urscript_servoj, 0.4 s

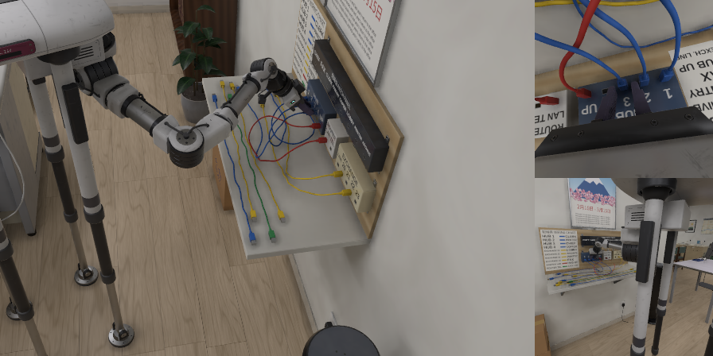R joints 80 79 -82 107 48 -70 52, 817 -280 922, 66 -27 -70, 39 92 1, 27. Torso joints 598. Base. Camera -211 -1331 1988, 47 55 -69, 81 -58 8
servoj([1.3976, 1.3828, -1.4283, 1.8756, 0.8339, -1.2290, 0.9005])
rq_move(193)
set_torso([0.598])
set_base([0.000, 0.000, 0.0000])

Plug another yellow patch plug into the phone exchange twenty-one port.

servoj([1.5178, 1.4037, -1.3980, 2.0137, 0.8561, -1.3092, 0.9565])
set_base([0.000, 0.000, 0.0002])
